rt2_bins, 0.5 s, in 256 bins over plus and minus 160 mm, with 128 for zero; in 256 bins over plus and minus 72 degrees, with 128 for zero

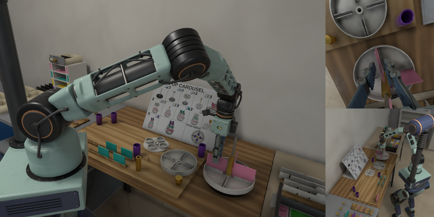R 591 111 103, 0 1 -100, 71 70 0, 24. Base. Camera 159 -562 639, 25 88 -40, 97 -26 5

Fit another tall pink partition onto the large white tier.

0 130 128 155 128 128 122 210 128 128 128
